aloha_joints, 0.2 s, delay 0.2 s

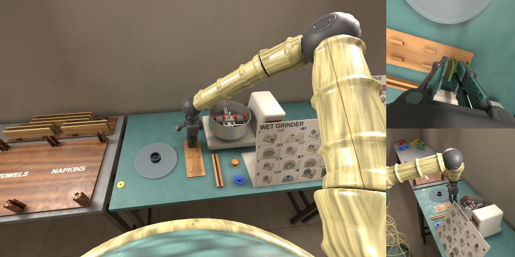R joints 110 22 42 103 -76 -47 -22, 711 -72 908, 0 1 -100, 100 -1 0, 22. Torso joints 767. Base. Camera 130 -10 1616, 68 -8 -72, -12 -99 0
[1.918, 0.383, 0.727, 1.797, -1.333, -0.828, -0.379, 0.20, 0.767, 0.000, 0.000, 0.000]

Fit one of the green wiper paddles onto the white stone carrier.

[1.918, 0.383, 0.727, 1.797, -1.333, -0.828, -0.379, 0.00, 0.767, 0.000, 0.000, 0.000]
